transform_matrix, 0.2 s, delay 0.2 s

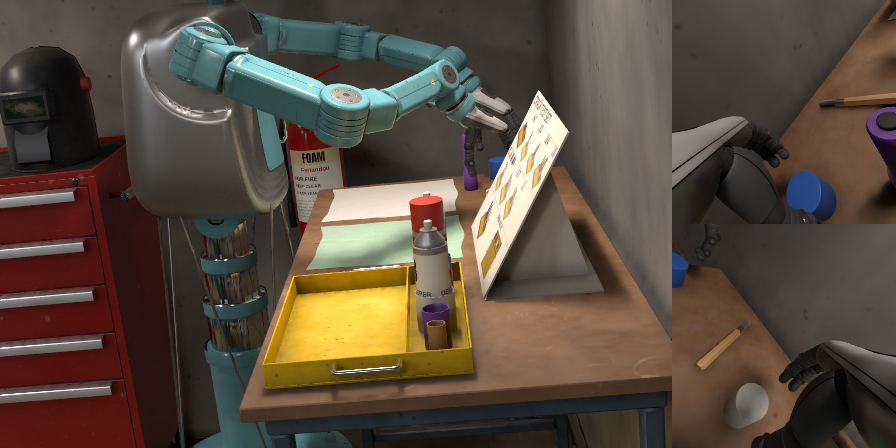R 592 -69 100, -1 0 -100, 97 26 -1, 67, tips 15 6 125, 21 87 126, 4 87 125. L 626 234 81, 0 0 -100, -97 26 0, 67, tips 15 -6 125, 21 -87 125, 3 -88 126. Base. Camera 482 -2186 595, -10 96 -27, 99 7 -12
right matrix: -0.261 0.965 -0.009 0.592 0.965 0.261 -0.001 -0.069 0.002 -0.009 -1.000 0.100; gripper: 0.067; thumb: 0.015 0.006 0.125; index: 0.021 0.087 0.126; middle: 0.004 0.087 0.125
left matrix: -0.256 -0.967 -0.002 0.626 -0.967 0.256 -0.002 0.234 0.003 0.002 -1.000 0.081; gripper: 0.067; thumb: 0.015 -0.006 0.125; index: 0.021 -0.087 0.125; middle: 0.003 -0.088 0.126
base: 0.000 0.000 0.000

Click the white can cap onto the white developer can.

right matrix: -0.260 0.966 -0.001 0.603 0.966 0.260 0.003 -0.049 0.003 0.000 -1.000 0.077; index: 0.021 0.088 0.125
left matrix: -0.256 -0.967 0.002 0.628 -0.967 0.256 -0.001 0.237 0.001 -0.002 -1.000 0.076
